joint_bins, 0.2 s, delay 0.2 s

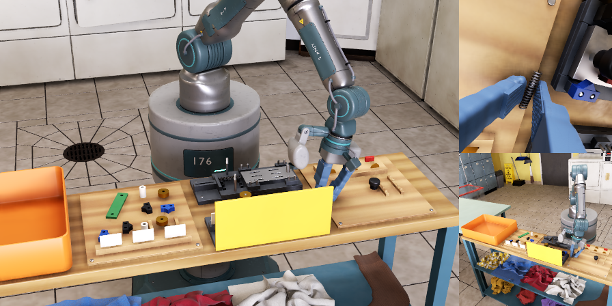R joints -31 40 97 -15 49 -147, 534 244 816, 3 -21 -98, 15 -97 21, 15. Torso joints 93. Base. Camera 1927 -116 1725, -87 9 -48, 10 100 0

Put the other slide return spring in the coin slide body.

132 127 131 142 122 113 41 128 128 128 128
